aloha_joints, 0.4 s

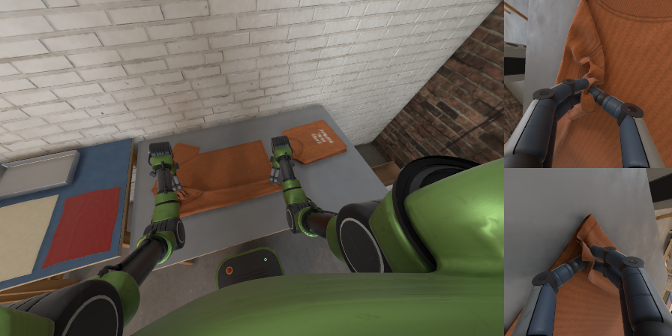R joints 6 15 81 -7 -95 -150, 485 -249 28, -51 29 -81, -60 55 58, 0, tips 0 -6 142, 12 11 146, -12 10 146. L joints 2 24 77 -10 -94 -170, 547 254 76, -54 0 -84, 81 28 -52, 0, tips 0 6 143, 12 -7 145, -12 -9 145. Torso joints 664. Base. Head -15 58. Camera 101 -18 855, 51 -14 -85, -26 -97 0
[0.027, 0.412, 1.340, -0.174, -1.638, -2.960, 0.00, 0.000, 0.006, 0.143, 0.012, -0.007, 0.145, -0.012, -0.009, 0.145, 0.113, 0.261, 1.412, -0.129, -1.660, -2.612, 0.00, 0.000, -0.006, 0.142, 0.012, 0.011, 0.146, -0.012, 0.010, 0.146, 0.664, 0.000, 0.000, 0.000, -0.260, 1.013]

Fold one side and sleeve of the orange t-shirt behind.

[0.027, 0.527, 1.054, -0.170, -1.548, -2.949, 0.00, 0.000, 0.000, 0.140, 0.012, -0.003, 0.142, -0.012, -0.001, 0.142, 0.114, 0.260, 1.413, -0.128, -1.660, -2.612, 0.00, 0.000, 0.002, 0.138, 0.012, 0.000, 0.142, -0.012, 0.001, 0.142, 0.664, 0.000, 0.000, 0.000, -0.260, 1.013]
